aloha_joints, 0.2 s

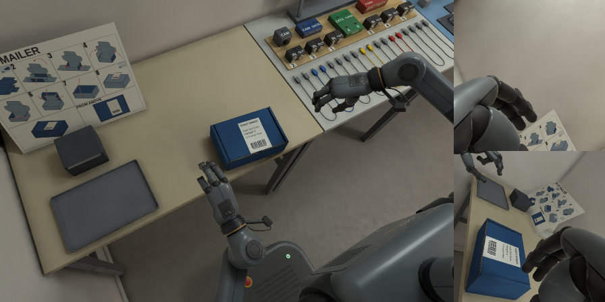R joints 2 69 2 112 -77 63 138, 468 -226 1065, 11 17 -98, 51 84 20, 42, tips 17 18 124, 26 76 125, 6 76 125, -13 40 67. L joints -23 46 -31 129 -86 -45 109, 457 171 1033, 88 2 -47, -47 -1 -88, 41, tips 17 -18 123, 26 -75 125, 6 -76 124, -13 -40 67. Torso joints 701. Base. Camera 213 315 1791, 34 -26 -90, -49 -87 7
[-0.395, 0.795, -0.550, 2.258, -1.508, -0.783, 1.899, 0.43, 0.017, -0.018, 0.123, 0.026, -0.075, 0.125, 0.006, -0.076, 0.124, -0.013, -0.040, 0.067, 0.042, 1.212, 0.037, 1.952, -1.348, 1.101, 2.404, 0.44, 0.017, 0.018, 0.124, 0.026, 0.076, 0.125, 0.006, 0.076, 0.125, -0.013, 0.040, 0.067, 0.701, 0.000, 0.000, 0.000]

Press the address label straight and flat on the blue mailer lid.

[-0.392, 0.793, -0.549, 2.257, -1.502, -0.781, 1.894, 0.43, 0.017, -0.018, 0.123, 0.026, -0.075, 0.125, 0.006, -0.075, 0.124, -0.013, -0.040, 0.067, 0.007, 1.218, 0.073, 1.949, -1.321, 1.114, 2.384, 0.44, 0.017, 0.017, 0.123, 0.026, 0.075, 0.125, 0.006, 0.076, 0.125, -0.013, 0.041, 0.066, 0.700, 0.000, 0.000, 0.000]
